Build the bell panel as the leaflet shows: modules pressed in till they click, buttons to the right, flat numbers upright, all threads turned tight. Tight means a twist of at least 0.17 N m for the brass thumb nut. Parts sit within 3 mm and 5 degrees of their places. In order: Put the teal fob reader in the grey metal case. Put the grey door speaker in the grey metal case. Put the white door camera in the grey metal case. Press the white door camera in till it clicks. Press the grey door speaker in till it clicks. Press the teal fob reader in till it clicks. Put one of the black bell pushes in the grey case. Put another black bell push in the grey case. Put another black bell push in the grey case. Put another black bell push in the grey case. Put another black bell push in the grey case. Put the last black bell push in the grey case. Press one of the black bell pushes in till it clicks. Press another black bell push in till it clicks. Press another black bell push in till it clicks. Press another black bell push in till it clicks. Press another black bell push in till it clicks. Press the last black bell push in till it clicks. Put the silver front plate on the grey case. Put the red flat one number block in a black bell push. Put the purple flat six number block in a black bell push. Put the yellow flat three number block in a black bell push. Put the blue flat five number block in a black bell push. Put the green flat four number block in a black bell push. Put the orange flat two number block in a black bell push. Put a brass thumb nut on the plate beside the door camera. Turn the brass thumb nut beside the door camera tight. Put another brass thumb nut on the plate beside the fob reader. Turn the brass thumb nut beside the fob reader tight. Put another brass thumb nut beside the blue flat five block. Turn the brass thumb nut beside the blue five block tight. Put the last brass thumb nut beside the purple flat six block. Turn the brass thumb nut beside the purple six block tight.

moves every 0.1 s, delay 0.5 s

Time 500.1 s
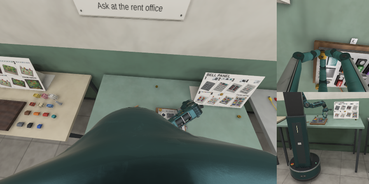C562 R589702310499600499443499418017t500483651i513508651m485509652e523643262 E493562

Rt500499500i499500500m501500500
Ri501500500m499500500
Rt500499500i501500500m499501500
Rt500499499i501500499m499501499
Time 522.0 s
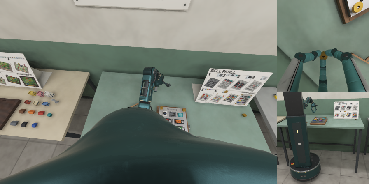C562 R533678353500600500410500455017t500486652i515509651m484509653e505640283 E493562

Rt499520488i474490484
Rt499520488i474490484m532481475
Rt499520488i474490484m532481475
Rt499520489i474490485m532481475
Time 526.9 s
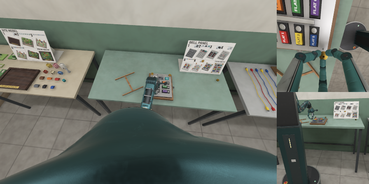C562 R530694354500600500451500413016t500486652i515509651m484509652e505643275 E493562

Rt498519490i475494486m535479470
Rt498519490i475494486m535479470
R500504500500498500500t498519490i475494487m535479471
R500511499500495500500t498519490i475494487m534479472
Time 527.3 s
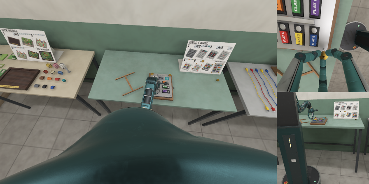C562 R530693354500600500451500413017t500486652i515509651m484509652e505643275 E493562

R500515499500495500500t498519489i475494486m534479471
R500514499t498519489i475494486m534479471
R500511500t498519490i475494487m535479471
R500509500t498519489i475494486m534479471
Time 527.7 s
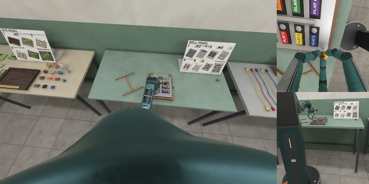C562 R530693354500600500451500413017t500485652i515509651m485509652e505643275 E493562

R500506500t498519490i475494487
Rt498519490i475495487
Rt498520489i473493485m535479471
Rt498522487i471492483m537478468
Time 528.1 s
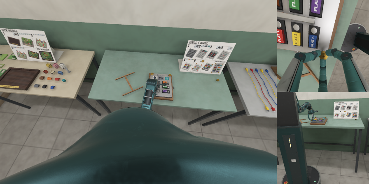C562 R530698354500600500456500410017t500485652i515509651m485509652e505643274 E493562

Rt498522487i471492483m536478468
Rt498525485i468490480m538477466
Rt498527483i465488476m540476463
Rt498527483i465488476m539477464
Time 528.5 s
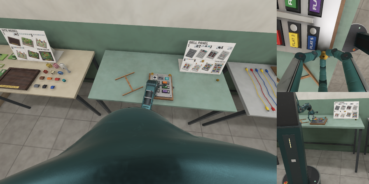C562 R530701354500600500456500410017t500485652i515509651m485509652e506644274 E493562

Rt498527483i465488476m539477464
R500501500500511500500t498527483i465488476m539477464
R500501500499532500500t498527483i465488476m539477464
R500501500499548500500t498527483i465489476m539477464
R500501500500556499500t498527483i465489476m539477464
R500501499500559499500t498527483i465489476m539477464
R500501500499559499500t498527483i465489476m539477464
R500501500499560500500t498527483i465489476m539477464
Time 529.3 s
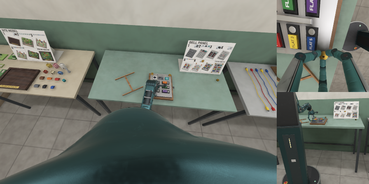C562 R530701354499600500446500416016t500486652i515509651m484509652e505643274 E493562

R499500500499560500500t498526483i465489476m539477464
R499500500499560500500t498526483i465489477m539477464
R499501500499559500500t498527484i465489477m539477464
R499500500499559500500t498526484i465489477m539477464
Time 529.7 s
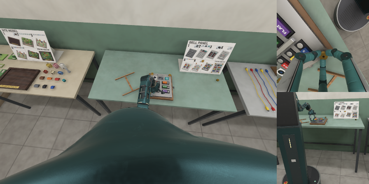C562 R530701354499600501402500479016t500486652i515509651m484509652e504640283 E493562

R499500501499560500500t498526484i465489477m539477464
R499500501500559501500t498526484i465489477m539477464
R499500500501559501500t498526484i466489477m539477464
R500500500501560501500t498526484i466489477m539477464
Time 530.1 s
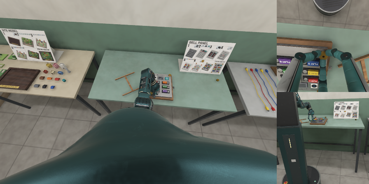C562 R530701353500600501420499560016t500486652i515509651m484509652e506631298 E493562

R500500501500560501500t498526484i465489477m539477464
R500500501500560501500t498526484i465490477m539477464
R500500501500560501500t498526484i465490477m539477464
R500501501501560501500t498526484i465490477m539477464
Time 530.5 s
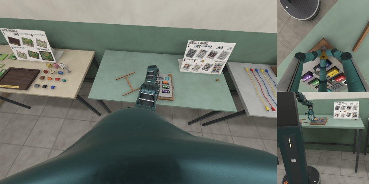C562 R529701353501600501491499600016t500486652i515509651m484509652e513618311 E493562

R500501501501560501500t498526484i465490477m539477464
R501501501501560501500t498526484i466490477m539477464
R501501501501560501500t498526484i465490477m539477464
R501501501501560500500t498526484i465490477m539477464
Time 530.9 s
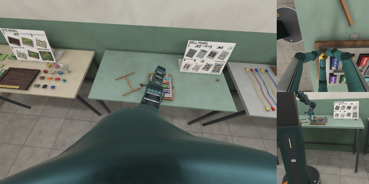C562 R529701353502600500569499572016t500486652i515509651m484509652e520617310 E493562

R501501501501560500500t498526484i466490477m539477464
R501501500501560500500t498526484i466490477m539477464
R501501500501560499500t498526484i466490477m539477464
R501501500501559499500t498526484i466490477m539477464
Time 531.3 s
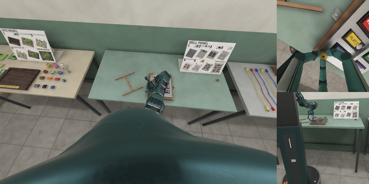C562 R529701354501600499600499496016t500486652i515509651m484509652e520629296 E493562

R501501500501557499500t498526484i466490477
R500501500501550499500t498526484i466490477
R500501500502531499500t498526484i466490477
Rt498526484i465490477
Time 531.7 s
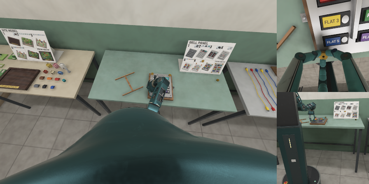C562 R529701354500600499563499422016t500486652i515509651m484509652e515639282 E493562

Rt498526484i465491477
Rt497526484i466491477
Rt498519490i474492485m530482477
R500500500t500506497i492498497m510494495
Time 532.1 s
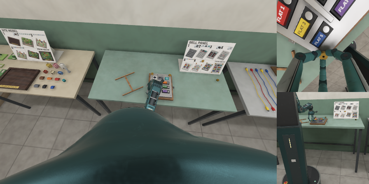C562 R530701354500600499493499400016t500486652i515509651m484509652e508643275 E493562

Rt500499500i501500500m500500501
R499500500499500500500t500499500m499500500
Rt500499500i501501500m499500500
Rt500498499i501501499m499501499
Rt500493499i504502499m496502499
R500500500t500492500i505503501m496503500
Rt500495500i505503501m497501500
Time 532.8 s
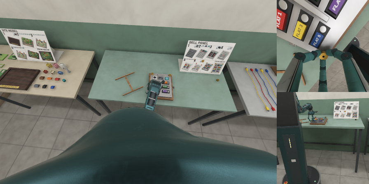C562 R530701354500600501489501401019t500484652i516509652m483510653e507644274 E493562

Ri502501501
Ri499499500
R500498500t500500501
R500496500500495500500
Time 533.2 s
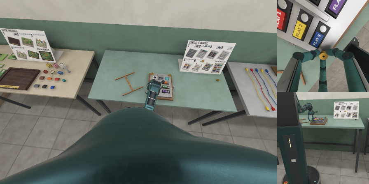C562 R529701354500600500489499401025t500481652i519511651m481511652e507643274 E493562

R500496499500477500500
R501496498500457500500
R500497499500446500500
R500499500500442501500
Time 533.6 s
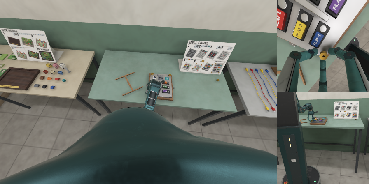C562 R529701354500600500489500401033t500476652i522513652m479512652e507643274 E493562

R501500501500441501500
R501500501500441501500
R500499501500440501500
R500499500500440501500
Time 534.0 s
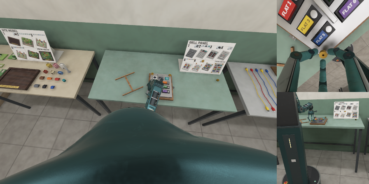C562 R530700354501600499520499402032t500476653i521512652m479512652e509643275 E493562

R500499500499441501500
R500500500499441500500
R500499501499441500500
R499500500499441500500
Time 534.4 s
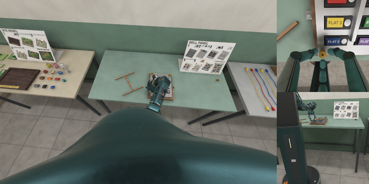C562 R529700353501600500586499449032t500476653i521512652m479512652e516637285 E493562

R499499500500441500500
R499499500500441500500
R500499500500440500500
R500499500500440499500
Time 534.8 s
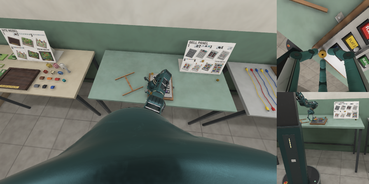C562 R530699354500600501595500531032t500476653i521512652m479512652e521626300 E493562

R499500500500441499500
R499501500500441499500
R499501500500441499500
R499501500500441499500
